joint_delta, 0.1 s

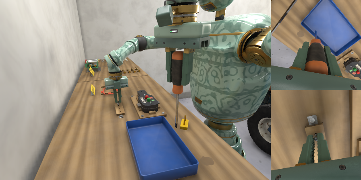R joints 101 16 -102 74 123 -95 -6, 567 -75 42, -1 1 -100, -100 -3 1, 8. L joints 149 60 -121 105 156 -120 113, 445 338 264, -1 0 -100, 53 -85 0, 29. Torso joints 274. Base. Camera 611 670 375, -17 -92 -35, -98 20 -5

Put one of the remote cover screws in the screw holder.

R493499500496493505497498 L500500500500501500500471 B500500500
